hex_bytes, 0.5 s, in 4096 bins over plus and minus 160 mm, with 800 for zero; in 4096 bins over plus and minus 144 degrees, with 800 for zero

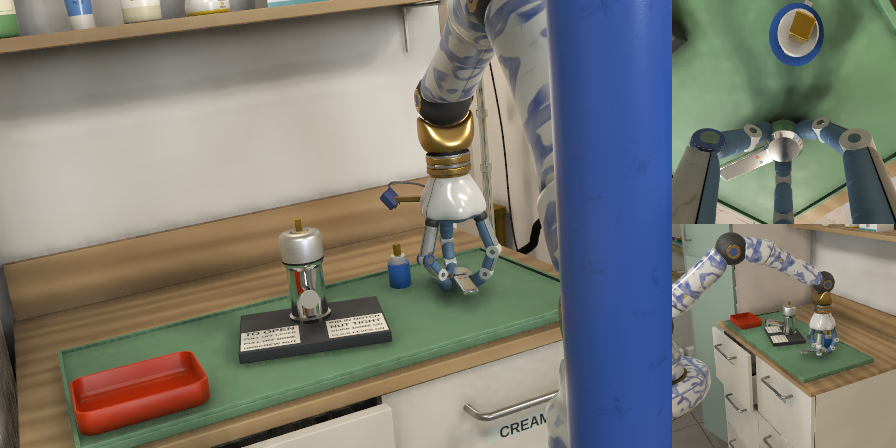R 126 371 1063, 0 100 0, 81 0 58, 30, tips 0 -22 144, 20 11 144, -21 11 144. Base. Camera 1278, -3 25 97, 99 12 0

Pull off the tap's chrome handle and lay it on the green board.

803804840800800800BD78006968AB9B38F291965690091C800800800
